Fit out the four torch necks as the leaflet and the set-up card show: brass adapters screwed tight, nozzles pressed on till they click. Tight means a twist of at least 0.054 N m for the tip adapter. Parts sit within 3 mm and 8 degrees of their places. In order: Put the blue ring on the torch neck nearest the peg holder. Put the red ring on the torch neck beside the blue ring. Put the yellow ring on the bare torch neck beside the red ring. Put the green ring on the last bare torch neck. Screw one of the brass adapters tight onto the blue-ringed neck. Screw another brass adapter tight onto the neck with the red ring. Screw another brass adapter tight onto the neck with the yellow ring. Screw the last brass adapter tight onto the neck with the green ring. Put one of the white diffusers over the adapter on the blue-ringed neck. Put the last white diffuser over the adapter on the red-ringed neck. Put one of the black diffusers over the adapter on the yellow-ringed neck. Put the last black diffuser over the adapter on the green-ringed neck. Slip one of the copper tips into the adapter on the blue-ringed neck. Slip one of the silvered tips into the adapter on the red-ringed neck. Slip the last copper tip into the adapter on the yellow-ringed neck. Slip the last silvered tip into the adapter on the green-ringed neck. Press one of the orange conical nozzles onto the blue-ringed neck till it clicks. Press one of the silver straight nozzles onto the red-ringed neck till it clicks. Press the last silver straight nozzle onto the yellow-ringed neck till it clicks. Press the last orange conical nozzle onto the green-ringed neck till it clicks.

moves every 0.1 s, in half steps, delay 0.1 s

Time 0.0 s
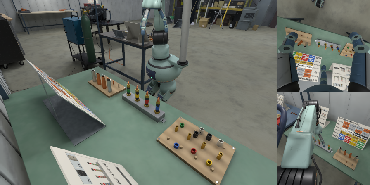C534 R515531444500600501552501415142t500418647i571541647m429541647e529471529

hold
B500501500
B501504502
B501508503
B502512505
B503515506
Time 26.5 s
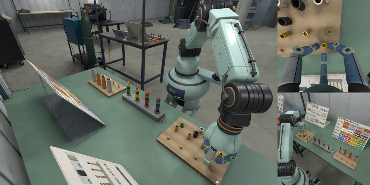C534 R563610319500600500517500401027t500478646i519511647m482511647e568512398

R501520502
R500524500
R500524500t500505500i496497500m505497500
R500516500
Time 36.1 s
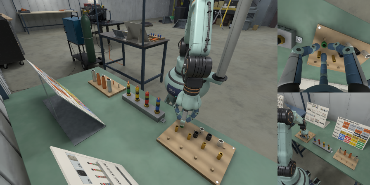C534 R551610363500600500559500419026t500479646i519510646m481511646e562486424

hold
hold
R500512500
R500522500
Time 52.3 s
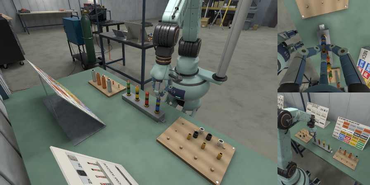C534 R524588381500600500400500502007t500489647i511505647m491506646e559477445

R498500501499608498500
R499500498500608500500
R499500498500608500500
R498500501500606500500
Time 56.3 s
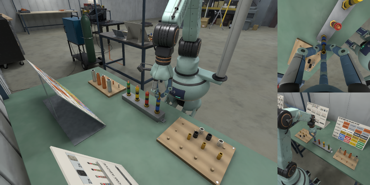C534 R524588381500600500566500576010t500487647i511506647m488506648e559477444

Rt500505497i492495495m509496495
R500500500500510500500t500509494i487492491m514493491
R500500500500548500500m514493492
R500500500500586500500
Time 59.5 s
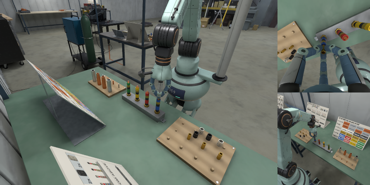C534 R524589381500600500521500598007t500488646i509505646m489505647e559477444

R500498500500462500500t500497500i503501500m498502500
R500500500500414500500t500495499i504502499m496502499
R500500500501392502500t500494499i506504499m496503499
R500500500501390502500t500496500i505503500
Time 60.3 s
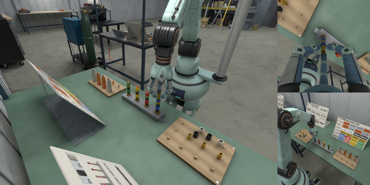C534 R524588381500600500416500554022t500481647i516509647m484509647e559477444

R500500500500390500500
R500500500500392500500
R500500500501388502500
R500500500501390502500
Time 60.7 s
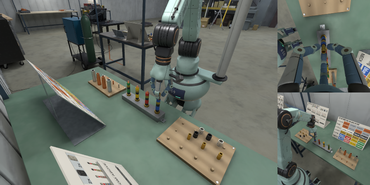C534 R524588381500600500404500473022t500481647i516510647m484510647e559477445

R500500500500392500500
R500500500500392500500
R500500500501390502500
R500500500501388502500
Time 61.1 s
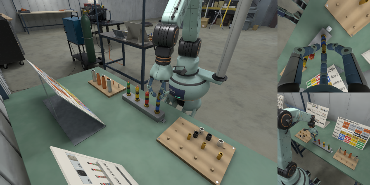C534 R524588381500600499454500411022t500481647i516510647m484510647e559477445

R500500500500390500500
R500500500500390500500
R500500500501390502500
R500500500501388502500
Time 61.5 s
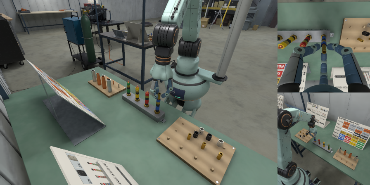C534 R524588381500600499536499407022t500481647i516510647m484510647e559477445

R500500500501390502500
R500500500501392502500
R500500500501390502500
R500500500500392500500
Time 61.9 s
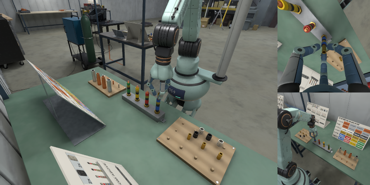C534 R524588381500600500593500465022t500481647i516510647m484510647e559477444

R500500500500390500500
R500500500501390502500t500505500i495497500m505497500
R500500500501390502500
R500500500500398500500t500505500i495497500m505497500
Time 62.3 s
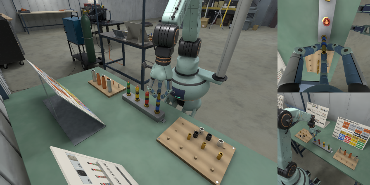C534 R524588381500600500589500545018t500483647i515509647m486509647e559477444

R500500500500436500500t500505500i495497499m505496499
Rt500505500i495497499m501499499
Rt500505500i497498500
Rt500504498i494496497m508496496
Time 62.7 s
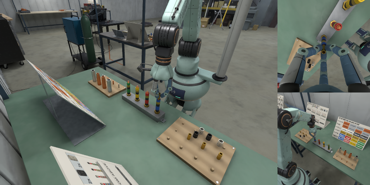C534 R524588381500600500565500576010t500488647i511506647m488507647e559477444

R500502500500508500500t500507495i489494493m514493493
R500502500500546500500t500508495i488493492m515492492
R500500500500588500500t500508495
R500500500499606498500t500509495i488494492
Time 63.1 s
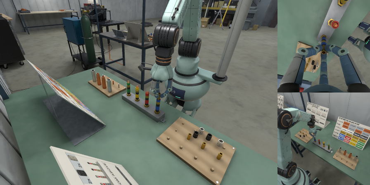C534 R524589381500600500582500557007t500488646i510505647m489506647e559477444

R500500500499606498500t500510494i486493491m515491491
R498498501500608500500t500511494i484492490m516490490
R500498500500610500500t500511494i483492490m517490490
R500500500500608500500
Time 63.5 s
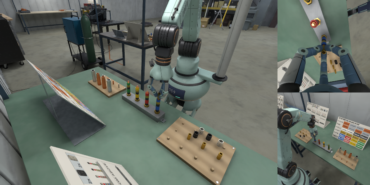C534 R524589381500600500598500479007t500489646i510505646m490506647e559477444

R498498501500610500500
R498498501499610498500
R498500501499610498500
R498500501500610500500
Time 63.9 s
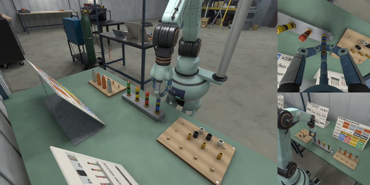C534 R524589381500600500551500414007t500489645i510505647m490506647e559477444

R500500500500610500500
R500500500499610498500
R498500501499610498500i481493489m515489490
R498500501499608498500
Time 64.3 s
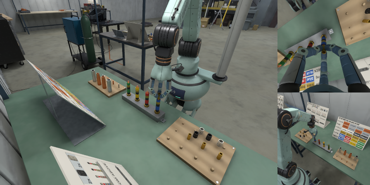C534 R524589381500600500470500405007t500489645i511505647m491506647e559477444

R500500500500610500500
R498498501500608500500
R498500501499608498500
R498500501499608498500
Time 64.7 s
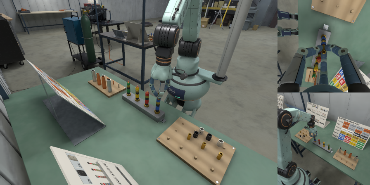C534 R524589381500600500409500458007t500489646i510505647m490506647e559477444

R498498501499610498500
R498500501500610500500
R498500501500610500500
R500500500500610500500
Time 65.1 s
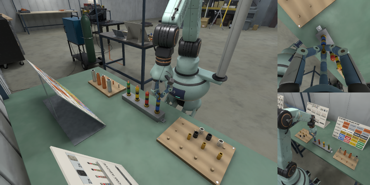C534 R524589381500600500408500539007t500488646i510505646m490505647e559477444

R498500501499608498500
R498498501499610498500
R500498500500608500500
R500500500500610500500
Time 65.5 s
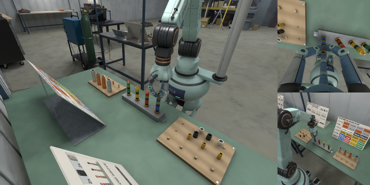C534 R524589381500600500466500594007t500488646i509505646m490505647e558477444

R500500500500604500500t500509496i487495493m512493493
R500498500500568500500t500503499i495498498m504497498
R500498500500518500500t500499500i501500500m499500500
R500500500500460500500t500497500i503501500m498501500
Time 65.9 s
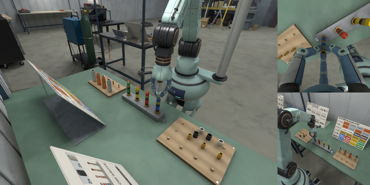C534 R524589381500600500525500597008t500488646i510506647m489506647e559477444

R500500500501414502500t500495499i504502499m496502499
R500500500501394502500t500494499i506504499m495504499
R500500500500390500500t500496500i505503500m496503500
R500500500500390500500t500499501m498502501
